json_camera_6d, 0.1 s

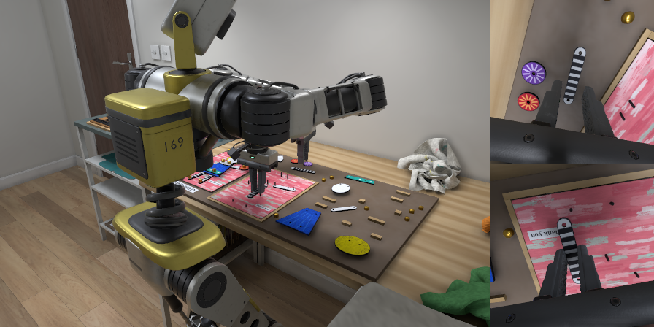R 37 71 1070, 3 91 40, -80 -21 55, 15. L 201 -17 1272, 3 92 40, -52 36 -78, 27. Base. Camera 555, -3 -92 -40
{"right": {"position": [0.037, 0.071, 1.070], "rotation": [-0.594, 0.342, -0.729, -0.804, -0.214, 0.555], "gripper": 0.015}, "left": {"position": [0.201, -0.017, 1.272], "rotation": [0.856, 0.180, -0.485, -0.516, 0.359, -0.778], "gripper": 0.027}, "base": [0.000, 0.000, 0.000]}

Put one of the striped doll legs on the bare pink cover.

{"right": {"position": [0.024, 0.076, 1.072], "rotation": [-0.574, 0.348, -0.741, -0.818, -0.205, 0.537], "gripper": 0.010}, "left": {"position": [0.201, -0.018, 1.272], "rotation": [0.856, 0.180, -0.485, -0.516, 0.360, -0.778], "gripper": 0.027}, "base": [0.000, 0.000, 0.000]}
